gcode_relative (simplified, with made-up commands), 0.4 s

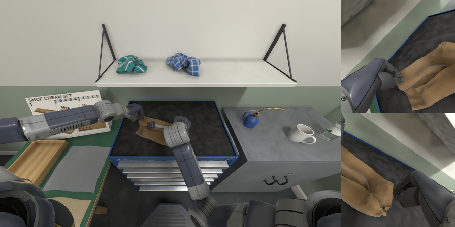R 463 -32 1066, 18 0 -98, 95 -27 17, 0, tips 13 43 122, 22 50 125, 3 50 126, -12 51 122, -28 53 109. L 555 175 1051, 13 -12 -98, -90 40 -17, 0, tips 15 -51 123, 23 -48 125, 4 -50 127, -13 -47 122, -28 -48 110. Base. Head 0 46. Camera 115 2 1549, 70 0 -72, 0 -100 0

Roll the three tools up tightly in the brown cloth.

T1 G91 G1 X15.2 Y-5.3 Z-10.9 A0.0 B0.0 C0.0 S18.5
T1 M100 (thumb) -0.7 -17.1 1.2
T1 M100 (index) 2.6 18.0 2.0
T1 M100 (middle) 0.5 14.6 0.5
T1 M100 (ring) 0.0 13.4 0.0
T1 M100 (little) -0.1 11.7 0.2
